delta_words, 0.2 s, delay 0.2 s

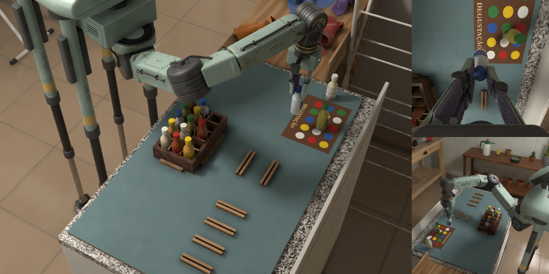R 273 1090 1181, 0 100 0, 87 0 -49, 18. Base. Camera 1273, 0 74 67, 100 0 0

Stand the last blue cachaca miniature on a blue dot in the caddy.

R left 68 up 60 near 26 tipaway 0 close 18 B500500500
